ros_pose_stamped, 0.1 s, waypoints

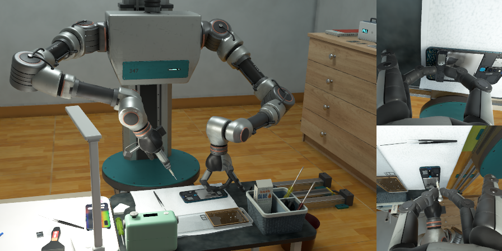R 470 -30 134, -15 50 -85, -98 -19 6, 0, tips 0 -10 144, 23 87 141, 0 7 146, -23 87 141. L 472 157 16, 0 2 -100, 8 -100 -2, 12, tips 0 17 130, 23 -89 140, 0 -12 131, -23 -92 138. Camera 1861 -316 748, -92 24 -32, 24 97 2
right_pose: {position: {x: 0.4696, y: -0.0299, z: 0.1336}, orientation: {x: -0.736, y: 0.619, z: 0.230, w: 0.150}}
right_gripper: {position: 0.0000}
right_thumb: {thumb_x: 0.0000, thumb_y: -0.0095, thumb_z: 0.1440}
right_index: {index_x: 0.0230, index_y: 0.0871, index_z: 0.1412}
right_middle: {middle_x: 0.0000, middle_y: 0.0073, middle_z: 0.1462}
right_ring: {ring_x: -0.0230, ring_y: 0.0871, ring_z: 0.1412}
left_pose: {position: {x: 0.4723, y: 0.1570, z: 0.0161}, orientation: {x: -0.999, y: -0.040, z: 0.001, w: 0.009}}
left_gripper: {position: 0.0119}
left_thumb: {thumb_x: 0.0000, thumb_y: 0.0175, thumb_z: 0.1295}
left_index: {index_x: 0.0230, index_y: -0.0888, index_z: 0.1401}
left_middle: {middle_x: 0.0000, middle_y: -0.0121, middle_z: 0.1310}
left_ring: {ring_x: -0.0230, ring_y: -0.0922, ring_z: 0.1378}

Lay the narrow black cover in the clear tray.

right_pose: {position: {x: 0.4690, y: -0.0307, z: 0.1337}, orientation: {x: -0.735, y: 0.620, z: 0.228, w: 0.150}}
right_thumb: {thumb_x: 0.0000, thumb_y: 0.0149, thumb_z: 0.1294}
right_index: {index_x: 0.0230, index_y: 0.0869, index_z: 0.1413}
right_middle: {middle_x: 0.0000, middle_y: -0.0317, middle_z: 0.1172}
right_ring: {ring_x: -0.0230, ring_y: 0.0869, ring_z: 0.1413}
left_pose: {position: {x: 0.4720, y: 0.1571, z: 0.0231}, orientation: {x: -0.999, y: -0.040, z: 0.001, w: 0.009}}
left_gripper: {position: 0.0000}
left_thumb: {thumb_x: 0.0000, thumb_y: 0.0135, thumb_z: 0.1276}
left_index: {index_x: 0.0230, index_y: -0.0927, index_z: 0.1370}
left_middle: {middle_x: 0.0000, middle_y: -0.0071, middle_z: 0.1281}
left_ring: {ring_x: -0.0230, ring_y: -0.0922, ring_z: 0.1381}
